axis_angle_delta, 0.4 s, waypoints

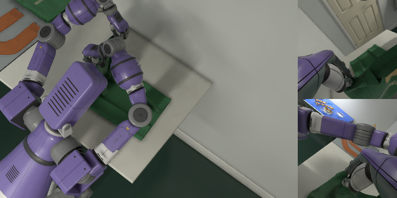R 402 164 1113, -1 0 -100, -28 96 0, 0, tips 17 43 122, 22 59 126, 5 57 125, -13 51 122. L 594 215 1104, 0 0 -100, -23 97 0, 0, tips 17 -46 122, 22 -58 126, 4 -53 124, -13 -50 122. Base. Camera -161 -624 2507, 40 31 -86, 74 -66 11

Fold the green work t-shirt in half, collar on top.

right position: 0.0 0.2 0.0; rotation: 0.52 -0.63 -0.58 0.1; gripper: 0.1; thumb: 0.2 2.3 -1.1; index: -0.2 -1.9 -0.9; middle: 0.0 -1.0 -0.5; ring: 0.0 0.1 0.0
left position: 0.1 0.3 0.0; thumb: 0.2 -2.3 -1.2; index: -0.2 2.0 -0.8; middle: 0.0 0.7 -0.3; ring: 0.0 -0.1 0.0
base: 0.0 -0.3 0.0
